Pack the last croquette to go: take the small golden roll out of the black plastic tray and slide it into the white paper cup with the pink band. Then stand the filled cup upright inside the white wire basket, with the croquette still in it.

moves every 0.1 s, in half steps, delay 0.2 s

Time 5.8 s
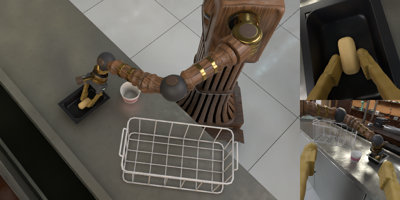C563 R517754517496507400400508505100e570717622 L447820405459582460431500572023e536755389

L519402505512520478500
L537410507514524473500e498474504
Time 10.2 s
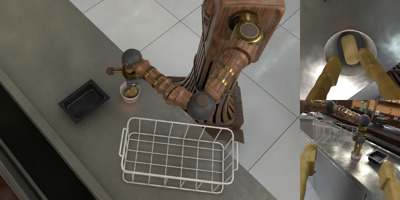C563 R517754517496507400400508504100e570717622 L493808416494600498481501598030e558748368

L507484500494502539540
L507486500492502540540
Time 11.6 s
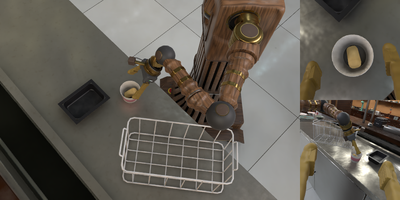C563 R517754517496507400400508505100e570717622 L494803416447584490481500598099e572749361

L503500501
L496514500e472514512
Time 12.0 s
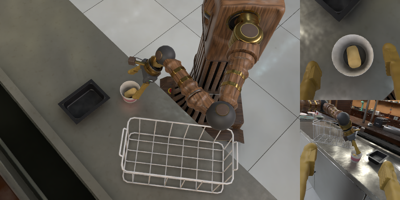C563 R518754517496507400400508505100e570717622 L494803416447584490481500598099e572750361

L488540500
L493538500
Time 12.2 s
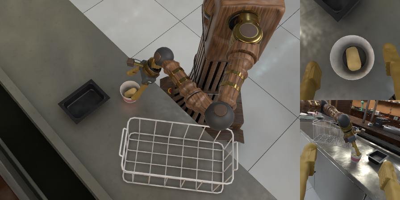C563 R517754517496507400400508505100e570717622 L492807416447584490481500598099e570751361

L496534500
L499528498
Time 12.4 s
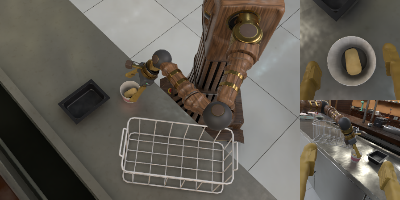C563 R517754517496507400400508505100e570717622 L491811416447584490481500598099e569752362

L499522498
hold
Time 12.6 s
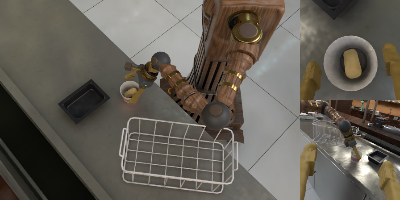C563 R517754517496507400400508505100e570717622 L491813416447584490481500598099e569753362

hold
hold
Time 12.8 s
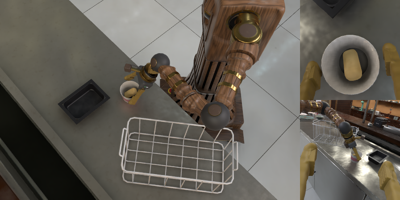C563 R517754517496507400400508505100e570717622 L490815416447584490481500598099e568753362

L503500501500500500484
hold
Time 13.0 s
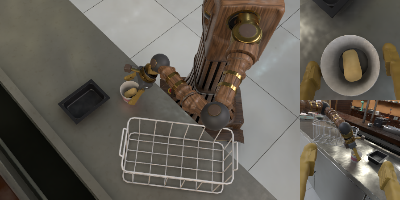C563 R517754517496507400400508505100e570717622 L490815416447584490481500598099e568753362

hold
L504498500500500500497
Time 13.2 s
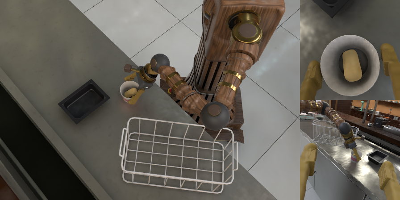C563 R517754517496507400400508505100e570717622 L490815416447584490481500598084e568753362

hold
hold
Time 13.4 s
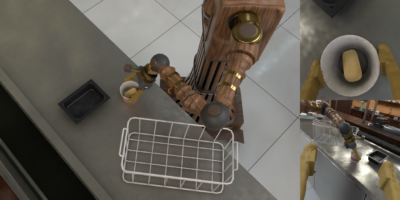C563 R517754517496507400400508505100e570717622 L490815416447584490481500598084e568753362

L502498499500500500496
L502498499500500500509
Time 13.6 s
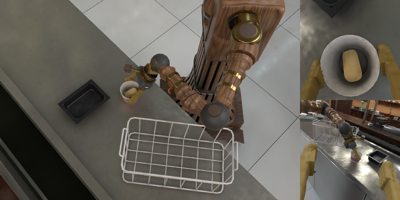C563 R517754517496507400400508505100e570717622 L490815416447584490481500598084e568753362

hold
hold
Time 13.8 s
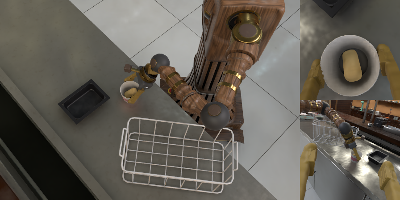C563 R517754517496507400400508505100e570717622 L490815416447584490481500598084e568753362

hold
hold
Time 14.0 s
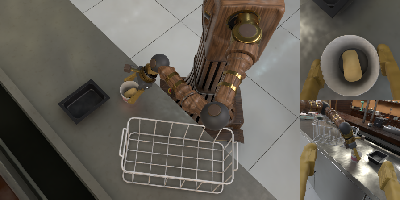C563 R517754517496507400400508505100e570717622 L490815416447584490481500598084e568753362

L504478500
L504454500
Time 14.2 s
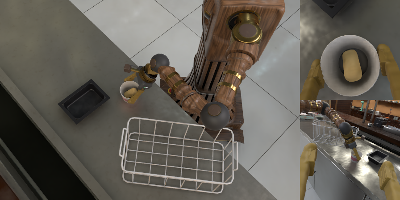C563 R517754517496507400400508505100e570717622 L490815416447584490481500598084e568753362

L504424500
L504404500
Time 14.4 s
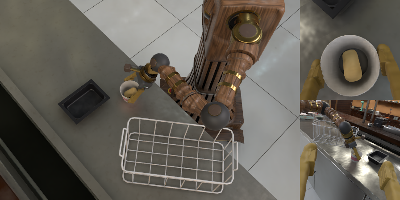C563 R517754517496507400400508505100e570717622 L490812416447584490481500598084e569752362

L507390489500498500500
L512386474500494500500
